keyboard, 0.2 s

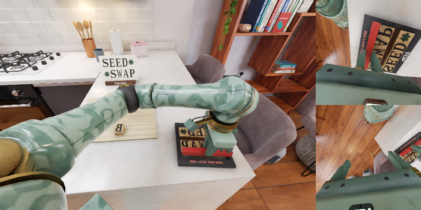R 336 180 2, 0 100 0, -83 0 56, 110. L 163 369 225, 0 100 0, 4 0 100, 17. Base. Head 34 39. Camera 434, 0 63 77, 100 0 0

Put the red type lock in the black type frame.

L> a1 f7 x17
